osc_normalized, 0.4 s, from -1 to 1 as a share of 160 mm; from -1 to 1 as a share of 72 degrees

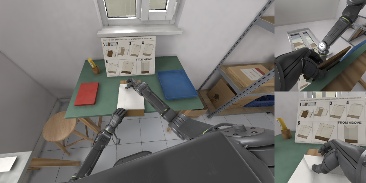R 636 -87 35, 36 58 -73, 90 -41 12, 39, tips 13 14 104, 18 65 105, 3 66 105, -10 66 102, -23 67 92. L 415 -23 18, 60 -71 -37, -24 29 -93, 18, tips 13 -24 105, 18 -56 105, 3 -54 105, -11 -56 102, -23 -59 92. Base. Camera 123 -21 633, 57 -17 -80, -28 -96 0

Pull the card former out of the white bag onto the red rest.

[0.000, 0.000, 0.000, 0.000, 0.000, 0.000, -0.12, 0.000, 0.000, 0.000, 0.000, 0.000, 0.000, 0.000, 0.000, 0.000, 0.000, 0.000, 0.000, 0.001, 0.008, -0.003, 0.000, 0.000, 0.000, 0.000, 0.000, 0.000, 0.87, 0.001, -0.032, 0.001, 0.000, 0.037, 0.000, 0.000, 0.027, 0.004, 0.000, 0.039, 0.000, -0.001, 0.046, -0.006, 0.000, 0.000, 0.000]
